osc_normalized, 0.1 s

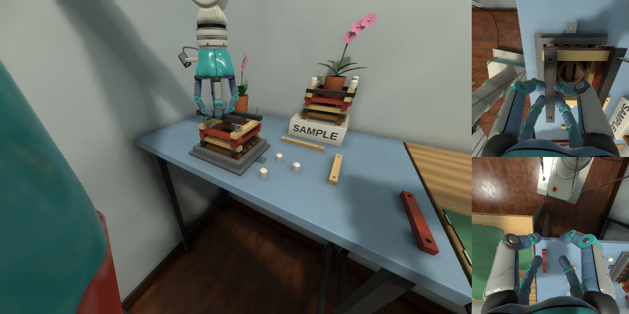R 301 -59 164, 1 0 -100, 50 86 1, 44, tips 0 -28 123, 28 0 123, 0 29 123, -28 0 123. L 373 360 130, 1 0 -100, 55 84 1, 20, tips 0 17 122, 17 0 122, 0 -17 122, -17 0 122. Base. Head 45 33. Camera 140 63 245, 59 59 -54, 71 -71 0

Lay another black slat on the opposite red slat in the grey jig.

[0.000, 0.000, 0.000, 0.000, 0.000, 0.000, 0.31, 0.000, 0.000, 0.000, 0.000, 0.000, 0.000, 0.000, 0.000, 0.000, 0.000, 0.000, 0.000, 0.002, -0.002, -0.037, 0.000, 0.000, 0.000, 0.92, 0.000, 0.000, 0.000, 0.000, 0.000, 0.000, 0.000, 0.000, 0.000, 0.000, 0.000, 0.000, 0.000, 0.000, 0.000, 0.000, 0.000]
